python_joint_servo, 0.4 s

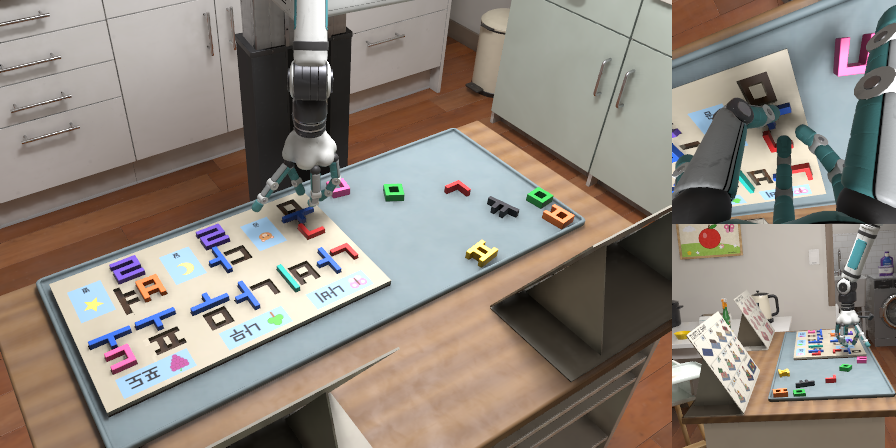R joints 28 46 108 -2 25 -50, 495 -232 868, 0 -2 -100, 91 42 -1, 27, tips 0 -21 147, 111 -36 131, 13 18 147, -13 18 146, -112 -36 130. Torso joints 785. Base. Camera 1476 -678 1698, -68 35 -65, 45 89 1
arm.servo_j([0.482, 0.807, 1.892, -0.043, 0.435, -0.873])
arm.gripper.move(0.027)
arm.move_thumb(0.000, -0.021, 0.147)
arm.move_index(0.111, -0.036, 0.131)
arm.move_middle(0.013, 0.018, 0.147)
arm.move_ring(-0.013, 0.018, 0.146)
arm.move_little(-0.112, -0.036, 0.130)
torso.move(0.785)
base.move(0.000, 0.000, 0.000)

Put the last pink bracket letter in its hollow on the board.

arm.servo_j([0.352, 0.760, 2.081, -0.029, 0.302, -0.305])
arm.move_thumb(0.000, -0.022, 0.146)
arm.move_index(0.113, -0.036, 0.129)
